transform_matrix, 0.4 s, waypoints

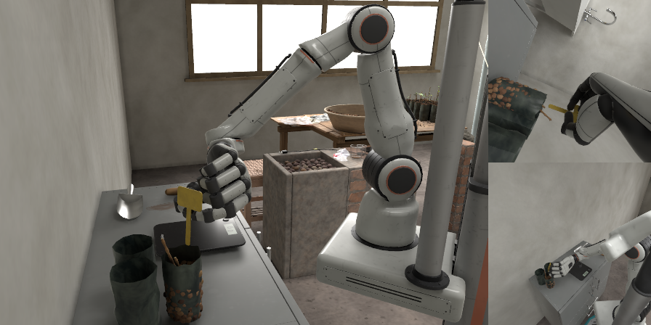R 316 499 999, 15 97 -19, -98 17 8, 0, tips 25 52 155, 26 78 157, 9 62 96, -14 58 86, -30 57 78. Camera -86 990 1297, 48 -82 -30, -87 -50 -1
matrix: -0.110 -0.982 0.155 0.316 -0.173 0.172 0.970 0.499 -0.979 0.080 -0.189 0.999; gripper: 0.000; thumb: 0.025 0.052 0.155; index: 0.026 0.078 0.157; middle: 0.009 0.062 0.096; ring: -0.014 0.058 0.086; little: -0.030 0.057 0.078

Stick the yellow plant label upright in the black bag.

matrix: -0.101 -0.983 0.156 0.317 -0.161 0.171 0.972 0.496 -0.982 0.073 -0.176 0.972; thumb: 0.025 0.054 0.154; index: 0.027 0.076 0.156; middle: 0.009 0.062 0.097; little: -0.030 0.057 0.077
